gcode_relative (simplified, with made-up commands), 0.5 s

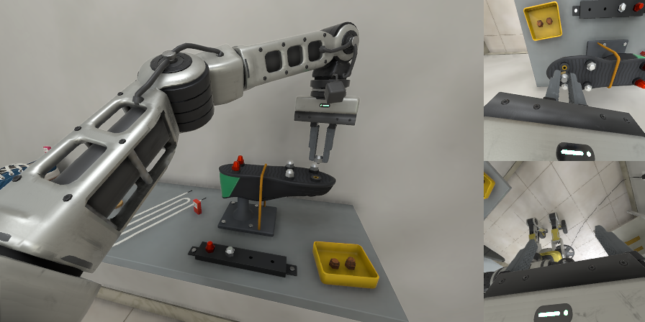R 302 -268 343, 0 0 -100, 0 -100 0, 110. L 548 166 209, 0 0 -100, -14 99 0, 16. Base. Head 36 21. Camera 115 55 355, 75 55 -36, 59 -81 0

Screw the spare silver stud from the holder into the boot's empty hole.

T2 G91 G1 X-0.6 Y0.7 Z-30.0 A0.0 B0.0 C0.0 S0.1
